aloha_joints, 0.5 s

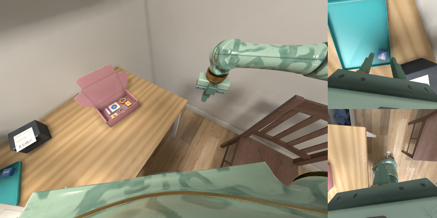R joints 98 52 -99 117 117 -99 118, 428 -227 211, 1 0 -100, -39 -92 0, 0. L joints 69 98 -102 80 103 -59 99, 246 713 87, -2 21 -98, 99 11 0, 48. Torso joints 338. Base. Head -6 57. Camera 136 -8 602, 55 -6 -83, -11 -99 0
[1.210, 1.713, -1.772, 1.401, 1.798, -1.026, 1.728, 0.43, 1.710, 0.915, -1.724, 2.033, 2.044, -1.731, 2.053, 0.00, 0.338, 0.000, 0.000, 0.000, -0.113, 0.987]

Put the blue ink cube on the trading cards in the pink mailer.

[1.153, 1.635, -1.835, 1.356, 1.772, -0.882, 1.686, 0.49, 1.711, 0.915, -1.724, 2.034, 2.044, -1.731, 2.053, 0.00, 0.338, 0.000, 0.000, 0.000, -0.113, 0.987]
